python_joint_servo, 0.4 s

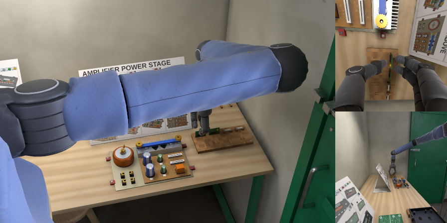R joints 72 88 -98 97 -61 -5 101, 529 -762 66, 6 -1 -100, 100 -5 6, 20, tips 0 -22 176, 15 21 178, -15 21 178. Torso joints 833. Base. Camera -591 -313 1180, 73 -21 -65, -27 -96 -1
arm.servo_j([1.257, 1.534, -1.709, 1.701, -1.062, -0.093, 1.766])
arm.gripper.move(0.020)
arm.move_thumb(0.000, -0.022, 0.176)
arm.move_index(0.015, 0.021, 0.178)
arm.move_middle(-0.015, 0.021, 0.178)
torso.move(0.833)
base.move(0.000, 0.000, 0.000)

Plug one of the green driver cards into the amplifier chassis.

arm.servo_j([1.232, 1.522, -1.719, 1.688, -1.025, -0.096, 1.762])
arm.gripper.move(0.015)
arm.move_thumb(0.000, -0.018, 0.176)
arm.move_index(0.015, 0.017, 0.178)
arm.move_middle(-0.015, 0.017, 0.177)
